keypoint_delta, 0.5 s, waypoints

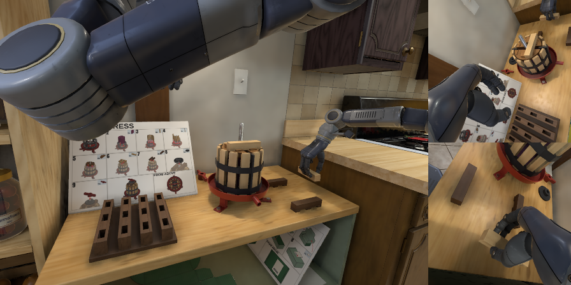R 423 305 796, 17 98 3, -97 17 -16, 21, tips 15 30 124, 24 66 125, 7 66 125, -10 40 60, -21 40 54. L -112 -20 515, 0 100 0, -38 0 -92, 33, tips 15 -23 125, 23 -70 125, 6 -71 126, -10 -40 66, -22 -40 59. Base. Camera 383, 1 23 97, 100 -4 0

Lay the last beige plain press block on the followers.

R403429496484503476514498498t502519494i498491497m499490496r500501496l500501497 L499500500503501504499501496t500500500i500500500r500500500l500500499 B500500500
